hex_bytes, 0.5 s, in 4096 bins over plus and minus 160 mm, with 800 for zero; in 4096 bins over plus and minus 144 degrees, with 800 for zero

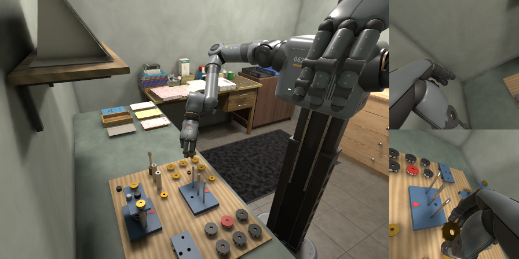R -7 520 748, 0 100 -1, -27 -1 -96, 35, tips 17 20 124, 26 71 125, 6 71 125, -13 41 57. L 192 88 297, 0 100 0, 76 0 65, 96, tips 17 13 122, 29 -106 123, 6 -107 125, -18 -107 121. Base. Camera 674, 1 48 88, 100 -1 0

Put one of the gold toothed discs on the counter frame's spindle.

AD4CC77237FB80180BC9980C8037FD800800800800800800800800800800800800800800800000800800800800800800800800800800800800800800800
